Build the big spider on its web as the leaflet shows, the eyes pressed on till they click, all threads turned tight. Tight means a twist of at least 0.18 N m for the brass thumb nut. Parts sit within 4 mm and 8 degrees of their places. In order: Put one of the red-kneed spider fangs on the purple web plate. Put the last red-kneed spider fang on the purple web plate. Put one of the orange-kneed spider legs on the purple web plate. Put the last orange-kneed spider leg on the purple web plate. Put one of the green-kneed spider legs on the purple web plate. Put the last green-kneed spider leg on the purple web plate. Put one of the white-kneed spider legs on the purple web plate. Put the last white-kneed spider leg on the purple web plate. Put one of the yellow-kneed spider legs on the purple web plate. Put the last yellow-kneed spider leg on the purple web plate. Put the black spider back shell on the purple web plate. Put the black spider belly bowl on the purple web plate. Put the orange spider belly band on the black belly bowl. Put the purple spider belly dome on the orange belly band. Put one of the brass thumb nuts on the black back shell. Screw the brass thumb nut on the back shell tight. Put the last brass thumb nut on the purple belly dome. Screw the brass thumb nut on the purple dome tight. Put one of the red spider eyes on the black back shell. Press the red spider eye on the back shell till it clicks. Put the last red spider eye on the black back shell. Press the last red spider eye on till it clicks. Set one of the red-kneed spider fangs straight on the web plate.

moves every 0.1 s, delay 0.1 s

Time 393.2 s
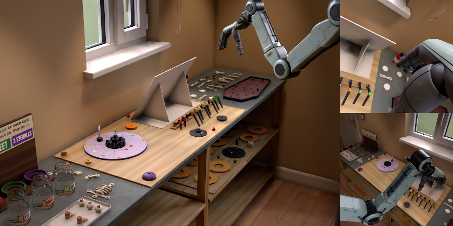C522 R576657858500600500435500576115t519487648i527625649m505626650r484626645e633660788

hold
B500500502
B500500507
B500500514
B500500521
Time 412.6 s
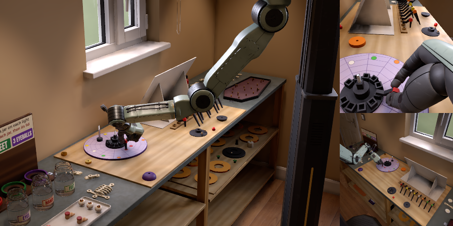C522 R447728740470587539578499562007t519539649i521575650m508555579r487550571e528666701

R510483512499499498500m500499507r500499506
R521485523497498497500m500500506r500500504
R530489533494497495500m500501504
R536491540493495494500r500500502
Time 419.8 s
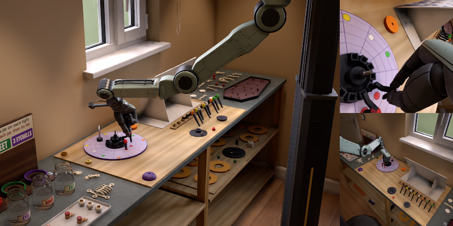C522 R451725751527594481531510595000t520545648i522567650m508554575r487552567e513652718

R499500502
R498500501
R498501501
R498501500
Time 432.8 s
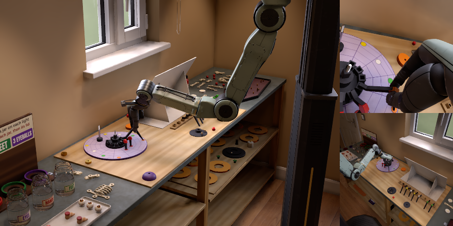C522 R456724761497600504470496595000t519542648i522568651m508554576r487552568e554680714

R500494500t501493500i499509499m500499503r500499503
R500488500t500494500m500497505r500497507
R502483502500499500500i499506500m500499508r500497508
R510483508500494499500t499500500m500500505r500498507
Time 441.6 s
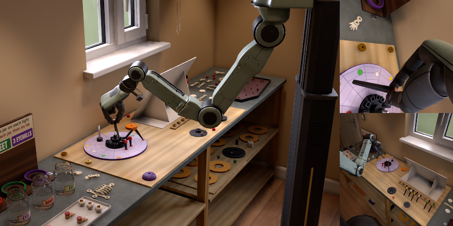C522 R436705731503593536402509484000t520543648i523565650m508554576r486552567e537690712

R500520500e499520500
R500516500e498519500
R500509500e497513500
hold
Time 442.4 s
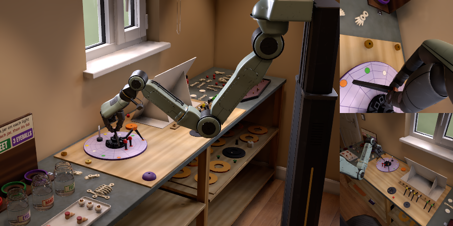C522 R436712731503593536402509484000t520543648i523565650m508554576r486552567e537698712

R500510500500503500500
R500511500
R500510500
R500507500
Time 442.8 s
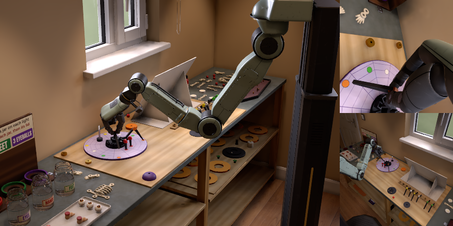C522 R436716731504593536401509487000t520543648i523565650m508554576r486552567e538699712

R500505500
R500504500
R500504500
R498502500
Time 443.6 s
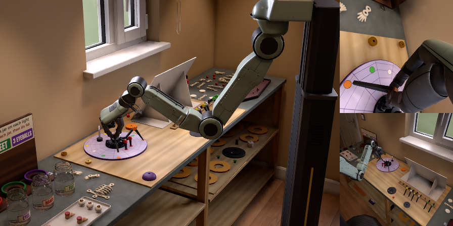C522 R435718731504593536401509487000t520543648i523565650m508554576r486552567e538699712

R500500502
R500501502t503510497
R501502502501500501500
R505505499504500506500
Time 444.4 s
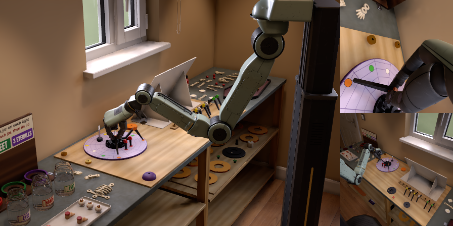C522 R439722730487587547401493486000t521544648i523566651m508554576r486552567e554707708

R503506498
hold
hold
hold
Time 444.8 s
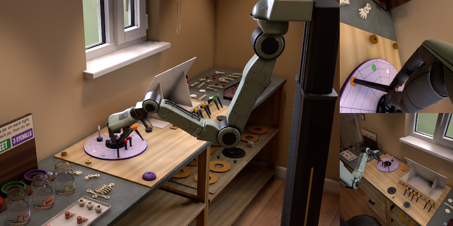C522 R439723730485587548402491485000t521544648i523566651m508554576r486552567e556708708

R501502500500499500500
R502502500500497500500t502507498i500493497
Rt501502499i500498499
Rt500499500i501500500
Ri501500500
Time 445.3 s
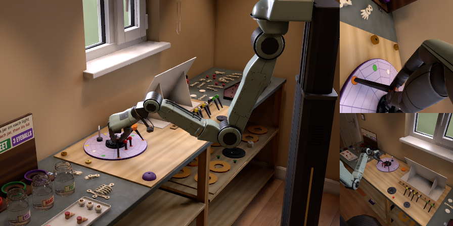C522 R440724730483586547402491483000t520543648i522567650m508554576r486552567e557708708

R500501500t500499500i500501500
hold
R500498500t501497500i500503500
R500496500t500493500i499509499m500499503r500499503
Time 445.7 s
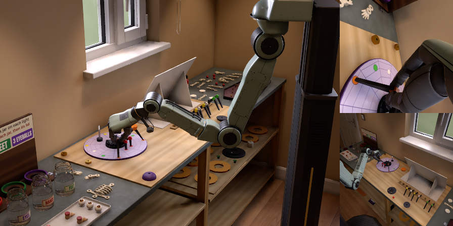C522 R440724730484587547402491483001t520541648i522568651m508554576r486552567e557708708

R500494500m500500505r500499506
R500488501t499496500m500499509r500499506
R502483503t499500500i499502500r500499507
R512485514500499500500m499501505r501499506
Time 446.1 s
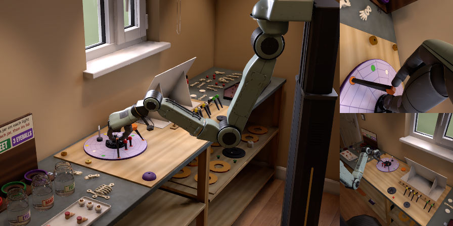C522 R440719730483586547402491483010t520535648i521577650m508553584r486550574e556707708

R523490527501497500500m499500503r501498505
R533493540501495499500m500500503
R539495546501493499500
R540497548501492499500m500500502r500500501
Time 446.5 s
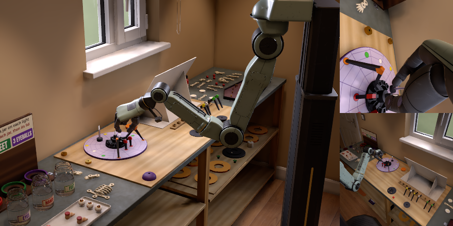C522 R454715746480586547404491475009t519536648i521577650m508553588r487548579e565710712

R540498548502492499500m500500502
R540498547502493499500
R539498547502493499500
R538499546502493499500
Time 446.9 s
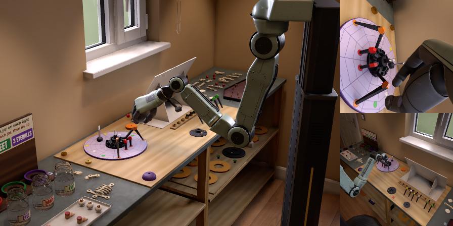C522 R471714766474585547407492463009t519536648i521577650m508553589r487548580e574711716

R537500545502493499500
R537500545501493499500
R538500546501493498500
R539500547502493498500
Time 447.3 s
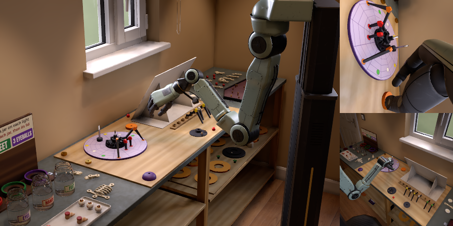C522 R486714783470584545412493454009t519536648i521577650m508553589r487548580e576711722

R540500549502493499500
R541500550502493499500
R542500551502492499500
R543501552501492499500
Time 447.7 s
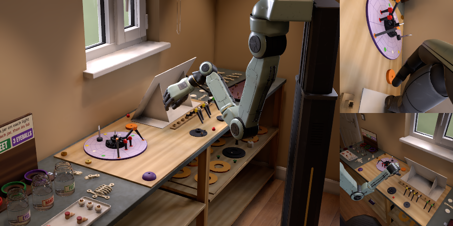C522 R504713804465582544418495443009t519536648i521577650m508553589r487548580e577708735

R543501552501492499500
R542501551502492499500
R542501551502492499500
R542501550502492499500
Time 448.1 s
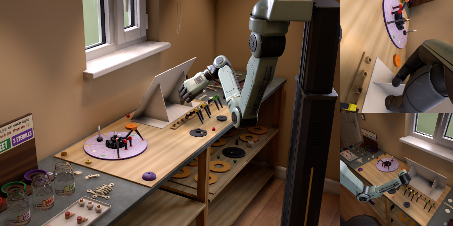C522 R522714826459581541426496433009t519536648i521577650m508553589r487548580e581701753

R541501549502492499500
R539502546502492499500
R535502542502493499500
R531501538501494499500
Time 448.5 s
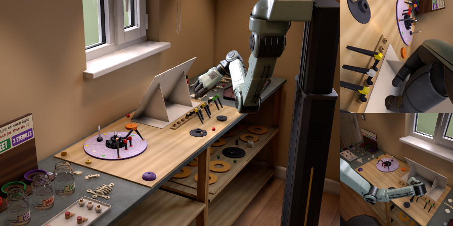C522 R540715846453580537436498423009t519536648i521577650m508553589r487548580e587690771

R528501534501494499500
R525502529502495499500
R522503526502495499500
R519503524501495500500
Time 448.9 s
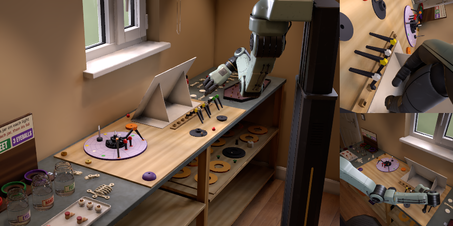C522 R553716862449579534444499417009t519536648i521577650m508553589r487548580e593676785

R516503520501496500500
R513504515501498499500
R507503507
hold
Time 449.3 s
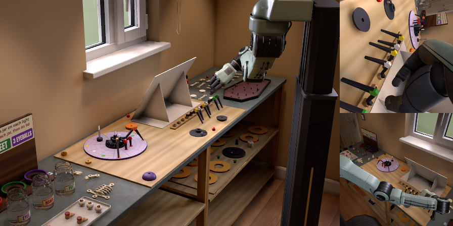C522 R559717868447579532448500415009t519536648i521577650m508553589r487548580e595664793

hold
hold
R500506501
R500513501
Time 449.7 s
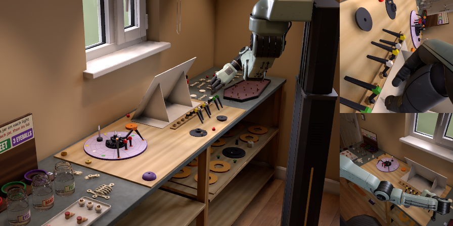C522 R559717868448579532447500415009t519536648i521577650m508553589r487548580e595665793

R500516500
R500515499
R500512500
R501509500t500501500
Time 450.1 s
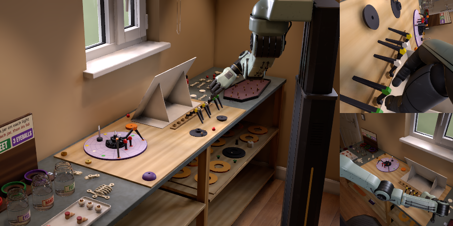C522 R559725868448579532447500415009t519536648i521577650m508553589r487548580e595663794

R501506500t500504500i500497500
hold
Rt500504500i500497500
Rt500504500i500496500
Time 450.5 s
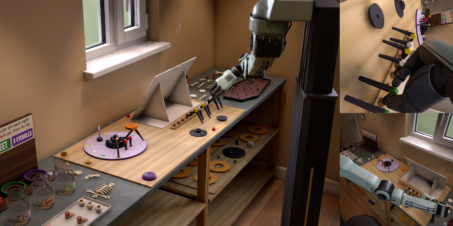C522 R559726869448579533447500415004t520540648i521574650m508553590r487548580e595663794

hold
Rt500504500i501496500
Rt500504500i501496500
hold
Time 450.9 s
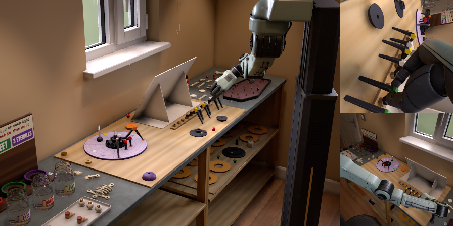C522 R559726869448579532447500415000t520544649i522570650m508553590r487548580e595663794

R500496500t500499500i499500500
R500491500t500503499i500497499m500500499r500500499
R499488499t501507497i501493497m500499496r500500496
R499486499t501510497i502491497
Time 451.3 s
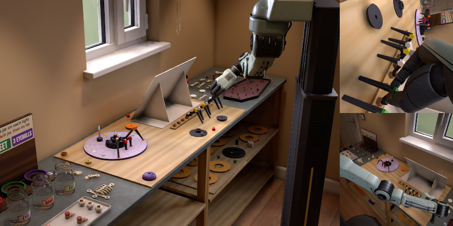C522 R559724869448579532447500415000t520545649i522569650m508553589r487548579e595664793

R496484495500501500500m500500496r500500496
R493482491500502500500m500500496r500500497
R490483487500503499500m500500496r500500497
R488486484500505499500m500500496r500500497
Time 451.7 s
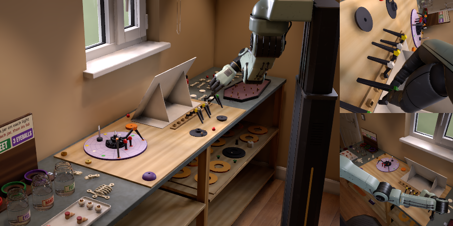C522 R557717866450579534445501416000t520546648i522568650m508552583r487548574e594672788

R486489481500507500500m500500496r500501497
R485490480500507500500
R485490480500507499500m500500496r500501497
R484490478500508499500
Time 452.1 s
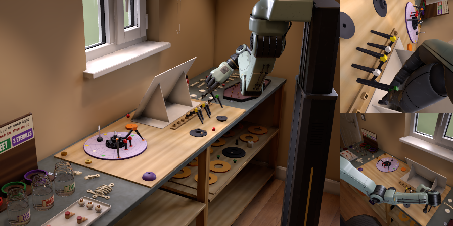C522 R551711858455580539437502422000t520546648i522568650m508552579r487549571e591684778

R480491473499510499500
R477491469499511499500m500502499r499501498
R476491468499511499500
R474491465499512499500
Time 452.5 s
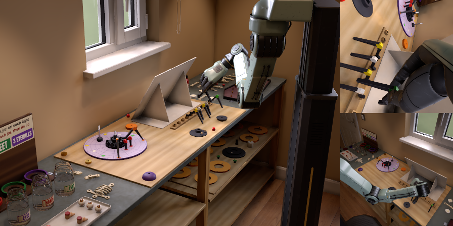C522 R542707846464581545426504433000t520546648i522568650m508554576r486550568e586694765

R471491461499513498500
R467491456499514498500
R464490452499514498500
R462490449499514498500
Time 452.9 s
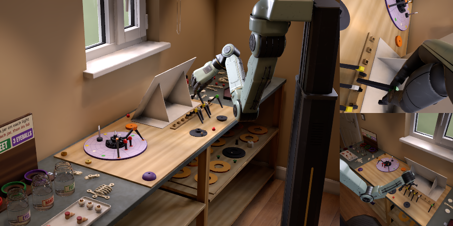C522 R529703828477583550413506450000t520546648i522568650m508554576r486551567e579703749

R462491449499514498500
R463492452498513499500
R464493455498511499500
R465494457498510499500
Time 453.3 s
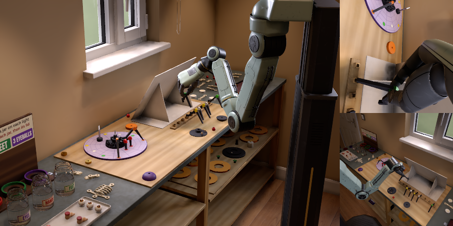C522 R513699807490585552405508470000t520546648i522568650m508554576r486551567e572707736

R466495458498510499500
R466495459499509499500
R466495460499508500500
R465496460499508500500
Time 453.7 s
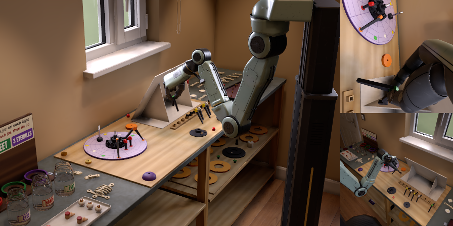C522 R496697786501586551402510486000t520546648i522568650m508554576r486551567e565708728

R464497460498508500500
R463497460498508500500
R461498460499508500500
R457499459499508500500
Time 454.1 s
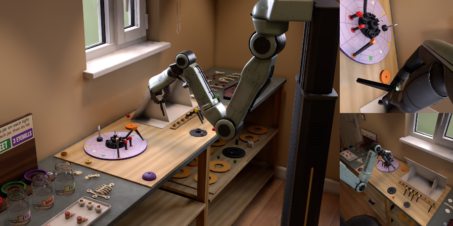C522 R482696771508587549401510497000t520546648i522568650m508554576r486551567e555706722

R454500458499508500500t502508497r500501500
R452502459499509500500
R450505461499509500500
R449507464499509501500
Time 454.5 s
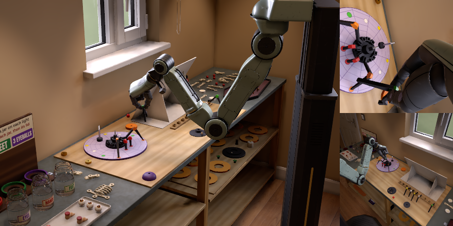C522 R462696753515587546401511511000t520546648i522568650m508554576r486552567e540700714

R448510467499509502500
R450514472500510502500
R453517477500510501500
R458521482500509502500
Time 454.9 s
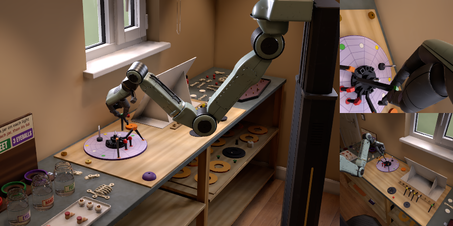C522 R439701739522587543404511527000t520546648i522568650m508554576r486552567e527692707

R463524487500509502500
R475524493500506502500
R487520498
R496512501
